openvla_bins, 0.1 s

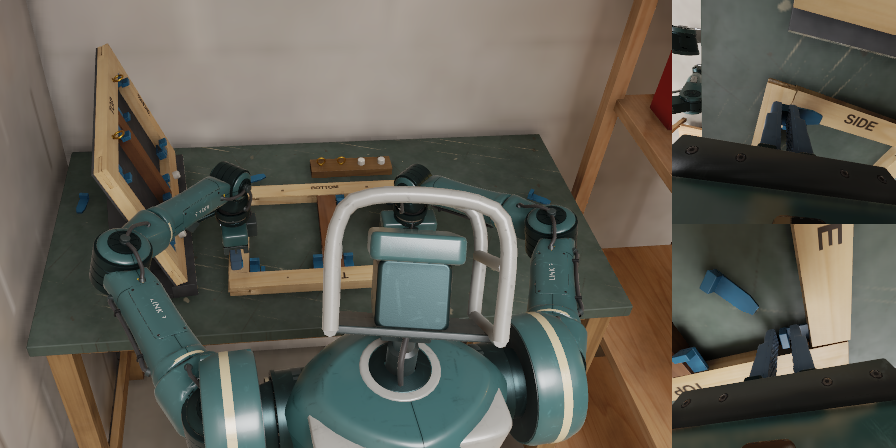R 145 73 1606, -4 74 67, 100 -3 9, 17. L -203 75 1507, -4 74 67, -19 -67 72, 8. Base. Camera 1149, 4 -74 -67

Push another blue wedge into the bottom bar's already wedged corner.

130 121 122 128 128 128 39 128 128 128 128 128 128 0 128 128 128
